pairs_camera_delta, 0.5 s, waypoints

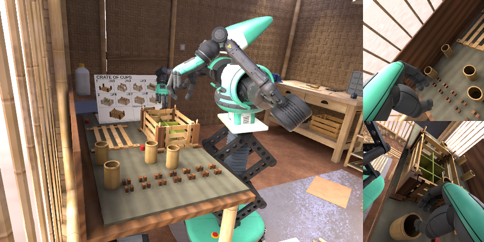R -107 -88 1436, -7 95 31, 17 31 -93, 24, tips 15 28 124, 24 66 125, 6 66 126, -10 40 66, -21 39 60. L 1 -86 799, -7 94 32, 99 3 14, 24, tips 15 -27 125, 23 -67 125, 6 -66 125, -10 -40 66, -21 -39 59. Base. Camera 512, 8 -94 -32

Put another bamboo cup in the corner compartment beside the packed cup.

R: position x=-2 y=+30 z=+10 grip=+1 thumb thumb_x=+0 thumb_y=+0 thumb_z=+0 index index_x=+0 index_y=+0 index_z=+0 ring ring_x=+0 ring_y=+1 ring_z=+0 little little_x=+0 little_y=+1 little_z=+0 | L: position x=+0 y=+0 z=+0 grip=-1 thumb thumb_x=+0 thumb_y=+0 thumb_z=+0 index index_x=+0 index_y=+1 index_z=+0 ring ring_x=+0 ring_y=+0 ring_z=+0 little little_x=+0 little_y=+0 little_z=+0 | base forward=+0 left=+0 turn_left=+0.0
